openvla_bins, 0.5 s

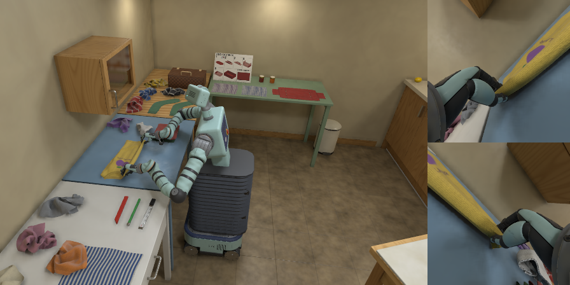R -511 0 2200, -60 64 48, -79 -56 -25, 1, tips 13 33 104, 18 47 106, 4 47 106. L -556 197 1885, -61 63 48, 79 56 25, 1, tips 12 -30 105, 18 -44 106, 4 -44 106. Base. Camera 1227, 5 -84 -54

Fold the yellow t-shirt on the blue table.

132 125 126 127 131 123 114 126 94 138 129 154 134 127 146 131 132 125 126 127 129 124 115 125 162 139 130 99 135 128 107 131 128 128 128
